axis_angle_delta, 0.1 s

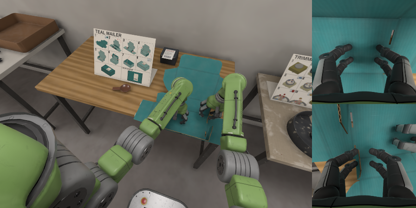R 592 -101 850, 4 16 -99, -1 99 16, 24, tips 19 -21 146, 18 20 146, -18 22 147, -18 -25 148. L 547 53 797, 1 0 -100, 0 100 0, 56, tips 18 36 147, 18 -36 146, -18 -36 146, -18 36 146. Base. Camera 100 23 1509, 57 19 -80, 31 -95 0

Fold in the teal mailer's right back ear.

right position: 0.2 2.2 -0.9; rotation: -0.73 -0.68 0.00 1.1; thumb: 0.0 0.0 0.0; index: 0.0 0.0 0.0; middle: 0.0 -0.2 0.0; ring: 0.0 0.0 0.0
left position: -0.2 0.1 -1.2; rotation: 0.48 0.76 0.43 0.8; gripper: 6.8; thumb: 0.0 0.0 0.0; index: 0.0 -1.1 0.2; middle: 0.0 0.1 0.0; ring: 0.0 0.7 0.2
base: 0.0 0.0 0.0
